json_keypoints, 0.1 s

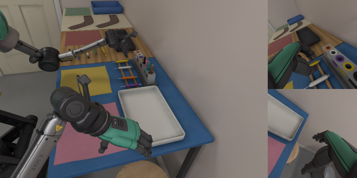R 516 -210 930, 0 0 -100, 100 0 0, 96, tips 15 -12 123, 21 106 124, 4 106 125, -13 107 122, -28 104 102. L 612 414 868, 36 17 -92, -4 -98 -20, 18, tips 14 -30 125, 24 -64 126, 7 -64 125, -10 -40 66, -21 -39 60. Base. Camera 478 -461 1349, 16 75 -64, 98 -17 5
{"right": {"points": [515.9, -210.2, 1050.4, 457.8, -210.1, 930.4, 573.8, -210.1, 930.4], "thumb": [15.0, -12.0, 123.1], "index": [21.1, 105.6, 124.2], "middle": [4.0, 106.3, 125.3], "ring": [-12.5, 106.7, 121.6], "little": [-28.1, 104.4, 102.2]}, "left": {"points": [569.8, 393.6, 978.4, 611.6, 395.4, 864.4, 613.2, 433.0, 872.0], "thumb": [14.4, -30.4, 124.6], "index": [24.1, -63.9, 125.7], "middle": [6.8, -63.7, 125.5], "ring": [-9.6, -40.2, 65.8], "little": [-21.2, -39.0, 59.5]}, "base": [0.0, 0.0, 0.000]}

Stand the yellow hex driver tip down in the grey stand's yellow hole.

{"right": {"points": [516.0, -210.3, 1050.4, 457.9, -210.2, 930.4, 573.9, -210.2, 930.3], "thumb": [14.9, -12.0, 123.1]}, "left": {"points": [586.3, 402.8, 965.0, 598.7, 413.5, 844.6, 600.2, 450.9, 854.3], "thumb": [14.5, -30.2, 124.7], "index": [24.1, -64.0, 125.7], "middle": [6.8, -63.6, 125.4], "ring": [-9.7, -40.7, 65.4], "little": [-21.4, -39.4, 59.1]}}
